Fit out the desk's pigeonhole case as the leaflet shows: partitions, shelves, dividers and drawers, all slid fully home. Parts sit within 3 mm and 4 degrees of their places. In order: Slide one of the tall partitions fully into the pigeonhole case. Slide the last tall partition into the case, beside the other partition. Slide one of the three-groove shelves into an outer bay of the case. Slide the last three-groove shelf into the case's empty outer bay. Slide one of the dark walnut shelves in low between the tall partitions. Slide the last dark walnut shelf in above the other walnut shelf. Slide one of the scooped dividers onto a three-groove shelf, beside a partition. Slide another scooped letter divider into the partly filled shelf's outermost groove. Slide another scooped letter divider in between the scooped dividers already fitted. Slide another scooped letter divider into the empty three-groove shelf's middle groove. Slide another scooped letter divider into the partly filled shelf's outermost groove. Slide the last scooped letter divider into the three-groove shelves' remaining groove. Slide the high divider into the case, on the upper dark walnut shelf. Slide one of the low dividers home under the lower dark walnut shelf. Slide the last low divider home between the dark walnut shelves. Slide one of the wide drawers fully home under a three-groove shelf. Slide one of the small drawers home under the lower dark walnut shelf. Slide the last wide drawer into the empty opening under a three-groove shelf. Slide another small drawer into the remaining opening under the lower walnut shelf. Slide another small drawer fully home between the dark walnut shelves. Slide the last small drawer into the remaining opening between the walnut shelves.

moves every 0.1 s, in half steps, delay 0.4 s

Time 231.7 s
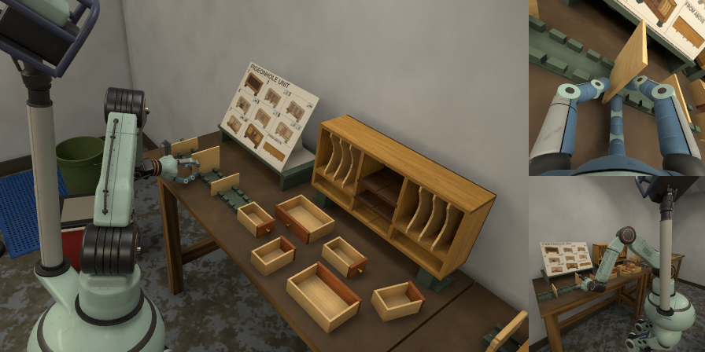C534 R447719582576534555559500419023t500481647i517510647m483509647e415622507

hold
Rt500506499i494497499m506497499
Rt500506499i494497499m506497499
Rt500501500i494497500m506497500
Ri495497500m500499500
Ri495496499
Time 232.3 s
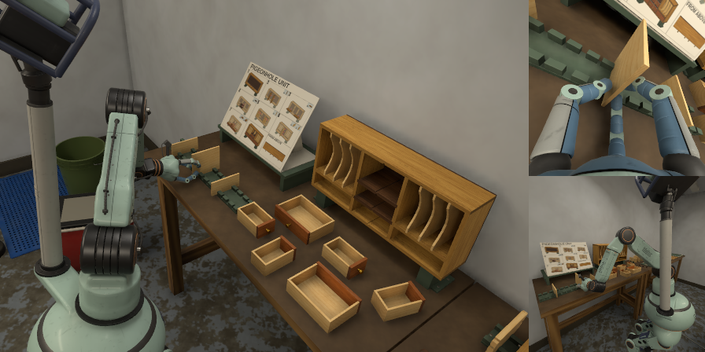C534 R448719583576534556559500419015t500485647i514508647m486508647e415622507

Rt500505498i495496497m506496497
Rt500513494i488492492m515491492
Rt500519489i481488485m522487485
R500498500t500520488i480487483m521487484
R500490500i480487484m519487485
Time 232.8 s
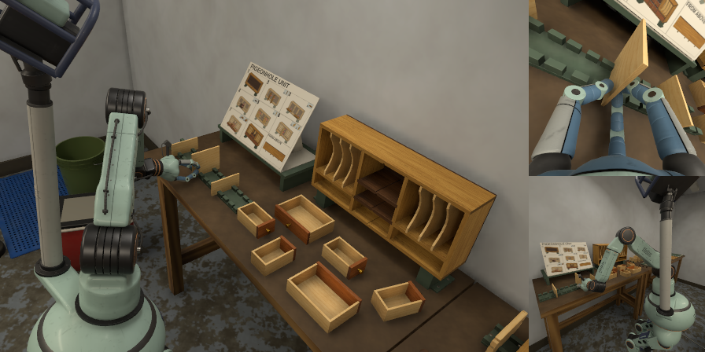C534 R448719583576534556559500419007t500486647i508505648m490506647e415622507

R500478500t500519489m521487484
R497458497t500518490i479487484
R493440495
R490418492
R490400487
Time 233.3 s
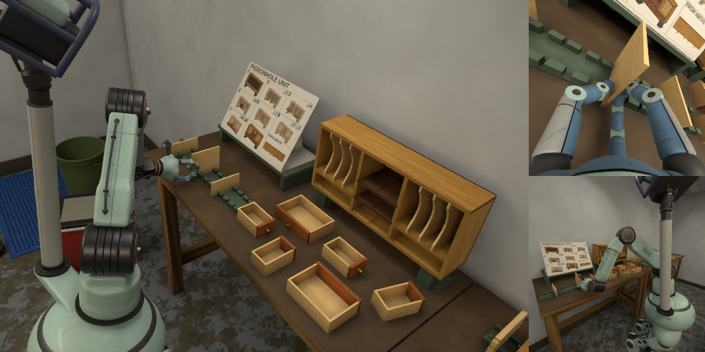C534 R448718583576534556559500419001t500488646i505505646m495505646e415622506

R507400477
R531416465501498498500
R564450452503498497500
R589482442505498498500
R600496436503496497500
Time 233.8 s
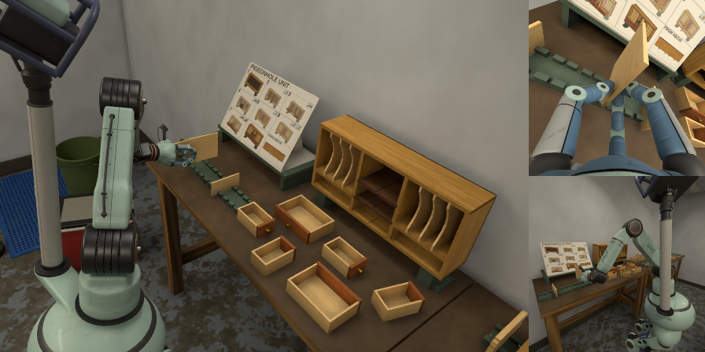C534 R446699581576534556559500420001t500488646i505505646m495505645e416609495

R599498433503496497500
R598496431
R598494431503498499500
R598492431503496499500
R596492430503498497500
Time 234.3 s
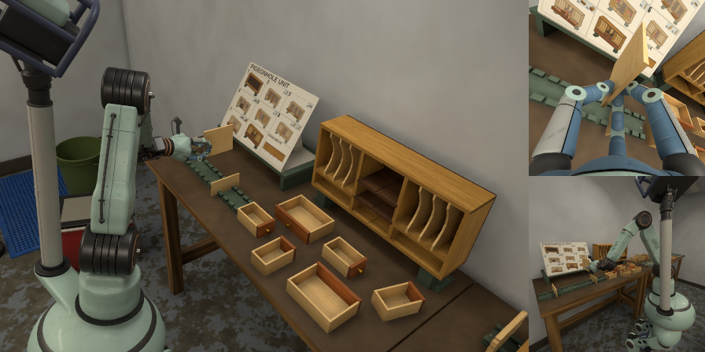C534 R464687567575531559562501421001t500488646i505505646m495505645e426597479

R594490429503500497500
R594490429503500499500
R591488426
R592488424503502499500
R589488425
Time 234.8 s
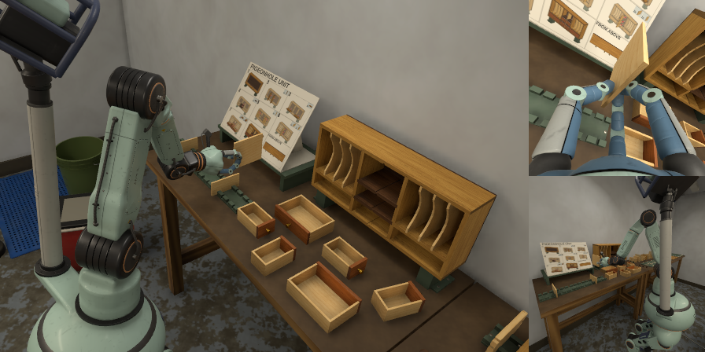C534 R491685548573528562564502423001t500488646i505505646m495505645e436592465

R587488424
R586486422
R587484420500502500500
R586484417
R582484416
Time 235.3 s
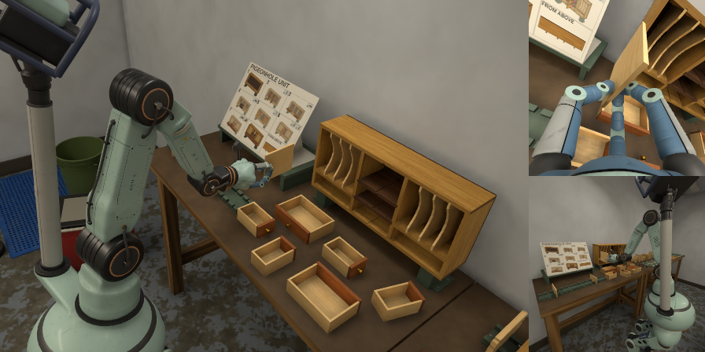C534 R517682527573526563564503423001t500488646i505505646m495505645e441590456

R578480414498500499500
R574478413
R571478410497500501500
R567476410497500501500
R562478423497500501500
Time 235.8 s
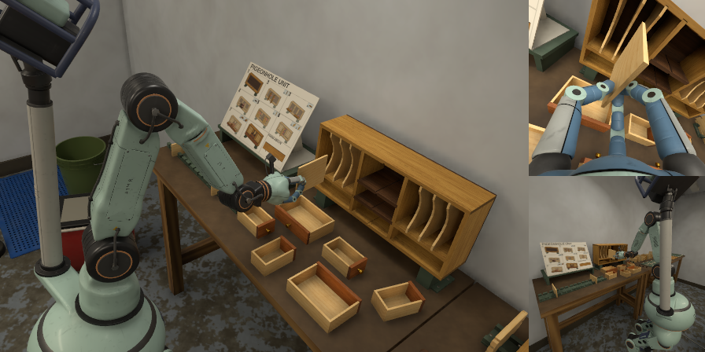C534 R541678503574526562564503423001t500488646i505505646m495505645e446590450

R558484445497500501500
R550490483
R541496511498502499500
R521500517
R506500507
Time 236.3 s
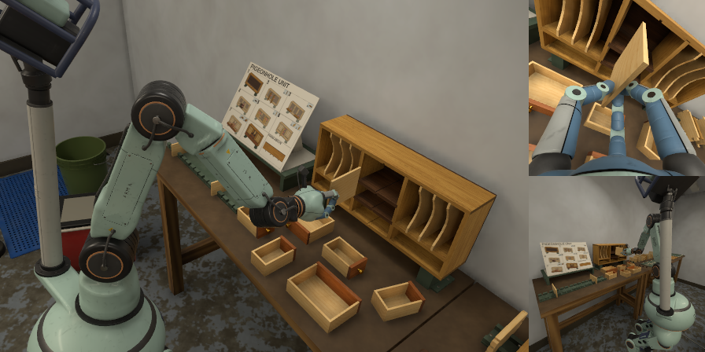C534 R560672479573529562564502424001t500488646i505505646m495505645e453592444

hold
hold
R503498503
R510496508500502500500
R511496511500504500500
